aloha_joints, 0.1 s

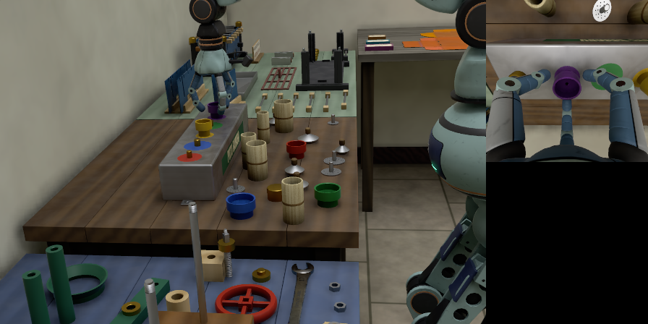R joints 10 47 68 1 57 -71, 605 -113 915, 0 0 -100, 50 87 0, 58, tips 0 -38 146, 32 18 146, -32 18 147. Torso joints 288. Base. Camera 252 1434 1352, 17 -92 -35, -98 -16 -6
[0.180, 0.828, 1.194, 0.023, 0.999, -1.242, 0.41, 0.000, -0.038, 0.146, 0.032, 0.018, 0.146, -0.032, 0.018, 0.147, 0.288, 0.000, 0.000, 0.000]

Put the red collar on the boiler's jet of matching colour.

[0.180, 0.825, 1.194, 0.023, 1.001, -1.242, 0.42, 0.000, -0.039, 0.146, 0.033, 0.019, 0.146, -0.033, 0.019, 0.147, 0.288, 0.000, 0.000, 0.000]
